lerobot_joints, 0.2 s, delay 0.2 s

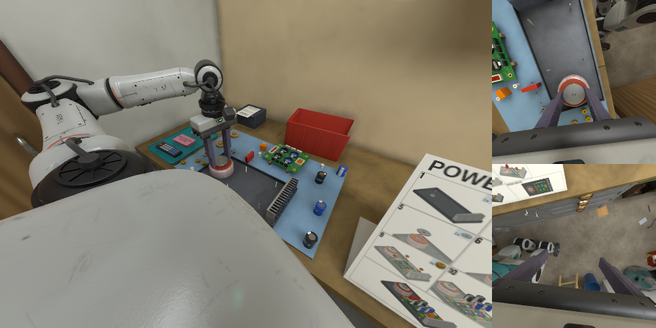R joints 30 117 -7 120 123 -99 23, 275 -416 216, 0 0 -100, 0 -100 0, 128. L joints 83 107 -76 122 -84 95 118, 272 484 76, 0 0 -100, -98 -22 0, 53. Torso joints 365. Base. Head 58 42. Camera 115 71 441, 40 63 -67, 84 -54 0
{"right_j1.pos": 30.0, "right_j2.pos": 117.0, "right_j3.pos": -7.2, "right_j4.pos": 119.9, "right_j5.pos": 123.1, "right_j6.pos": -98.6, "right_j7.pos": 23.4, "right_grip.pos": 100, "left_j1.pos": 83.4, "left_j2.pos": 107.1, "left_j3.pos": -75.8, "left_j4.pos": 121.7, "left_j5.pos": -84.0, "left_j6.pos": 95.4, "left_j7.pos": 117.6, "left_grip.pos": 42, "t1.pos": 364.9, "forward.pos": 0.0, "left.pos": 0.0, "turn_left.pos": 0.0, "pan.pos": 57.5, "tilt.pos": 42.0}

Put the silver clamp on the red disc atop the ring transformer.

{"right_j1.pos": 30.0, "right_j2.pos": 117.0, "right_j3.pos": -7.2, "right_j4.pos": 119.9, "right_j5.pos": 123.1, "right_j6.pos": -98.6, "right_j7.pos": 23.4, "right_grip.pos": 100, "left_j1.pos": 82.8, "left_j2.pos": 107.3, "left_j3.pos": -76.6, "left_j4.pos": 121.9, "left_j5.pos": -84.6, "left_j6.pos": 94.2, "left_j7.pos": 117.6, "left_grip.pos": 49, "t1.pos": 364.9, "forward.pos": 0.0, "left.pos": 0.0, "turn_left.pos": 0.0, "pan.pos": 57.4, "tilt.pos": 42.0}
